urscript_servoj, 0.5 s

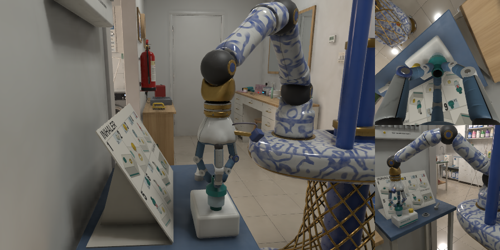R joints -60 42 -6 80 5 59 19, 364 451 137, 0 -1 -100, 83 56 -1, 18, tips 0 -17 146, 15 8 146, -14 8 146. Torso joints 539. Base. Camera 380 1028 390, 9 -97 -21, -100 -9 0
servoj([-1.0460, 0.7285, -0.1071, 1.3952, 0.0821, 1.0298, 0.3239])
rq_move(223)
set_thumb([0.000, -0.017, 0.146])
set_index([0.015, 0.008, 0.146])
set_middle([-0.014, 0.008, 0.146])
set_torso([0.539])
set_base([0.000, 0.000, 0.0000])

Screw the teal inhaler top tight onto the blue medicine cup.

servoj([-1.1812, 0.7579, -0.3312, 1.3878, 0.2699, 1.0560, 1.2399])
rq_move(249)
set_thumb([0.000, -0.008, 0.141])
set_index([0.000, 0.003, 0.139])
set_middle([-0.004, 0.001, 0.139])
set_base([0.000, 0.000, -0.0001])
